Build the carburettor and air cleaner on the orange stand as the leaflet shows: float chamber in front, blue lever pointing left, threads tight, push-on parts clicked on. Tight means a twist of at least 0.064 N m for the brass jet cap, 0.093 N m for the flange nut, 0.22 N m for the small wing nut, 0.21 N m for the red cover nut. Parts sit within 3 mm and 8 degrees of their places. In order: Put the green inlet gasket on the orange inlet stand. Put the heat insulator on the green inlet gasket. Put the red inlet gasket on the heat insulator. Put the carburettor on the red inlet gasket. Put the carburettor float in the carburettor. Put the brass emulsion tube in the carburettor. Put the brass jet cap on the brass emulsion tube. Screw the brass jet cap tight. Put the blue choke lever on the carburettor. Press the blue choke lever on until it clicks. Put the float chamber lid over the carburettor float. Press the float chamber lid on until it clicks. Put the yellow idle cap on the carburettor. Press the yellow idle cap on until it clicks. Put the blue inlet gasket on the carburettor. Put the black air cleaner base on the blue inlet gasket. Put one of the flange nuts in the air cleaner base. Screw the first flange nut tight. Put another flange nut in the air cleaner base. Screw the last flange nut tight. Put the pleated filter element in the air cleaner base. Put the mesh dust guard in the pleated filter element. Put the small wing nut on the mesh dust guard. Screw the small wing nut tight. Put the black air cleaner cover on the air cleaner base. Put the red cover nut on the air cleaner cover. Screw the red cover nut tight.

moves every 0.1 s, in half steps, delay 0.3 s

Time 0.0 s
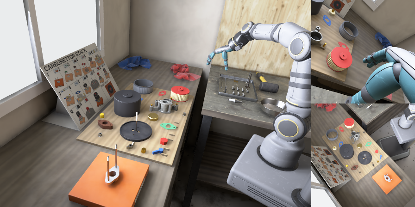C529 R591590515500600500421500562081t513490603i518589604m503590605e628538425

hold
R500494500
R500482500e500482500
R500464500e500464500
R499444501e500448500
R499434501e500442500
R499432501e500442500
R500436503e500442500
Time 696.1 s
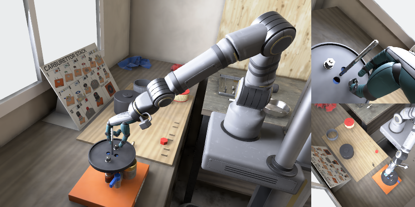C529 R484614385493599490405496530009t513524604i513555605m505536562e578526393

R499502503
hold
hold
hold
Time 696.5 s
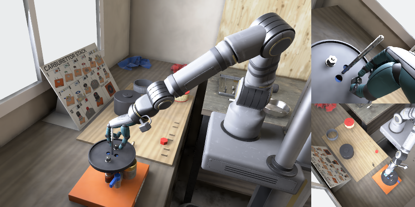C529 R484616385493599490405497529009t513524604i513555605m505536562e578526392

hold
Rt500504500i500496500
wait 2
Rt500503500i500496500
Rt500501500i500499500
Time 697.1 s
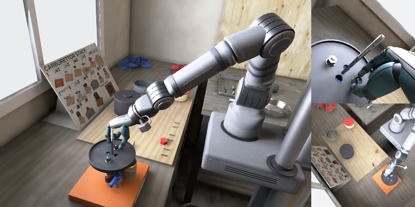C529 R484616385493599490405497529007t513526604i513554605m505536562e577527392

Rt500505498i501495498m500500498
Rt500507498i501494498m500500497
Rt500508498i501493498
Rm500500497
hold
Rt501507498m500500497
hold
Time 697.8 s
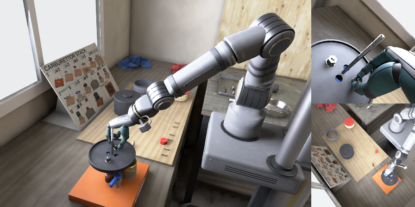C529 R484616385493599490405497529002t513528604i513550605m505537559e577527392

hold
R501498502500510500500t501509497i501492497m500500498
R501498502500522500500m500500498
R501498502500532500500m500500498
R501498502500536500500m500501498
R501498502500538500500t501509497
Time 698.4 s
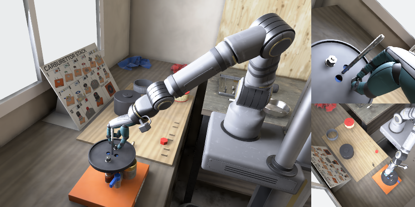C529 R484616385493599490405497531002t513529604i513550605m506537555e578527392

R501498502500538500500
R501498502500538500500
R501498502500538500500
R501498502500538500500
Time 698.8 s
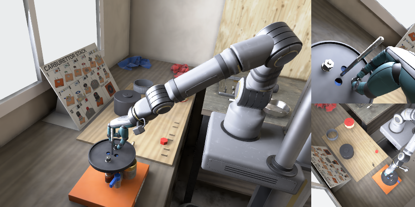C529 R484616385491599491413497549002t512529604i513550605m506538553e580530385

R501500502500536500500
R501498502500526500500
hold
hold
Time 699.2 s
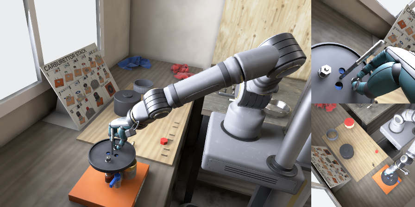C529 R484616385490599493424497565002t512529604i513550605m506538553e581535379

hold
hold
R501498502500514500500t503509497i501491497
R501498502500526500500
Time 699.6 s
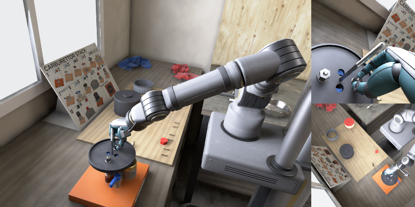C529 R484616385489599494430497572002t512529604i513550605m506538553e581538377

R501498502500538500500
R501498502500542500500
R501498502500544500500
R501500502500544500500
R501498502500544500500
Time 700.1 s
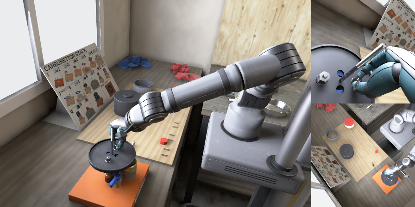C529 R484616385489599495438497578002t513529604i513550605m506538553e580540375

R501498502500542500500
R501498502500530500500
R501500502500518500500
hold
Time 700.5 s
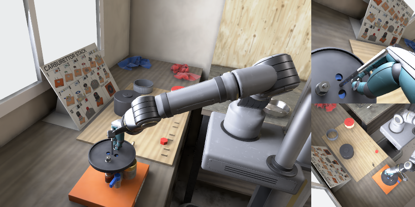C529 R484616385488599498458497591002t513529604i513550605m506538553e577546372

hold
R501498502
hold
Rt503508498i501493498
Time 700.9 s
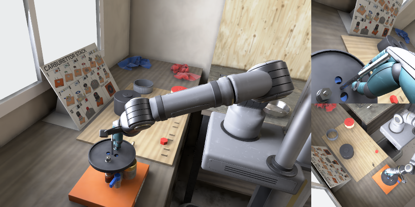C529 R484616385488599500470496595003t512529604i513550605m506538553e575548371

Rt501503499i500498499
Rt500499500i500501500
Rt500499500i500501500
Rt500498500i500502500
Rt500498500
hold
Rm500500501
Rt501499500i500501500m500498503
Rt501498500i500502500m500499503
Rm500499506
hold
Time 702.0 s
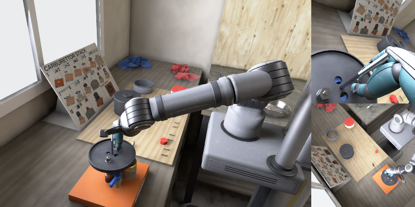C529 R484616385488599500471496596007t512526604i513553605m506538553e575548371

Rm500500503
Rm500500502
Rm500500502
R499500503500498500500t500500501
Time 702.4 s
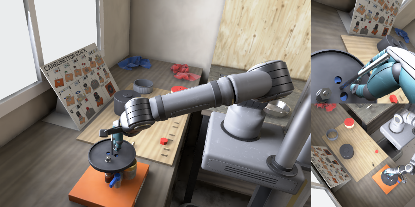C529 R484616385488599500471496596009t513524604i513555605m506536559e575548371

R499500503500484500500
R499500503500468500500m500501501
R501498502500454500500
R501498504500448500500
R501498504500446500500
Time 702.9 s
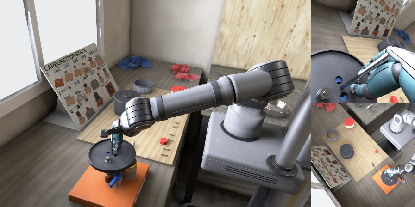C529 R484616385488599499467496594009t513524605i513555605m506536561e575548371

R500500504500446500500
R499500503498446501500
R499500503498446501500
R499500503498446501500
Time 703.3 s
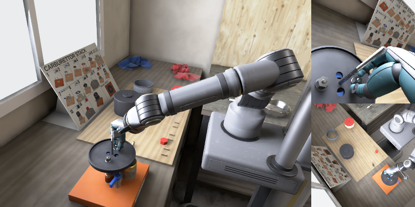C529 R484616385488599496443496582009t513524605i513555605m506537562e579542373

R499498503500448500500
R499498503500452500500
R499498503500456500500
R499498503500462500500
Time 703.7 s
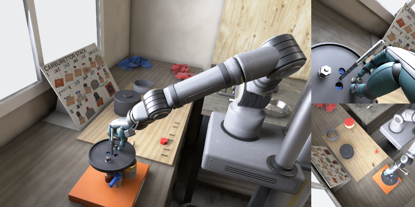C529 R484616385490599492422497563009t513524605i513555605m506537562e581536379

R499500503500464500500
R499500503500464500500
R500500504500464500500
R500498504498464501500
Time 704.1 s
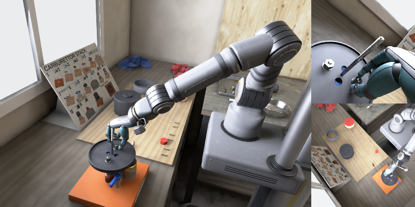C529 R484616385492599491410497543009t513524605i513555605m506537562e579530386

R500498504498464501500
R499498503498464501500
R499498503500466500500
R499496503500474500500
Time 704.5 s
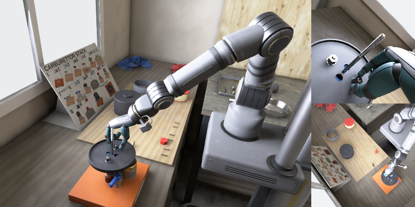C529 R484616385494599489403497524009t513524605i513555605m506537562e577526393

R499496503500484500500
hold
hold
hold
